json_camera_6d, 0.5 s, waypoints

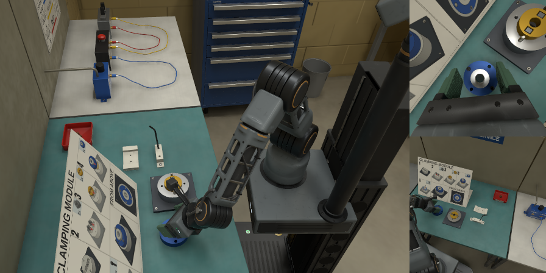R -91 235 973, -59 28 76, 54 -56 63, 68. Base. Camera 903, 4 -73 -68
{"arm": {"position": [-0.091, 0.235, 0.973], "rotation": [-0.600, -0.779, -0.180, 0.541, -0.561, 0.626], "gripper": 0.068}, "base": [0.000, 0.000, 0.000]}

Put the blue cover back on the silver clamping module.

{"arm": {"position": [-0.093, 0.251, 0.987], "rotation": [-0.597, -0.783, -0.176, 0.548, -0.558, 0.623], "gripper": 0.056}, "base": [0.000, 0.000, 0.000]}
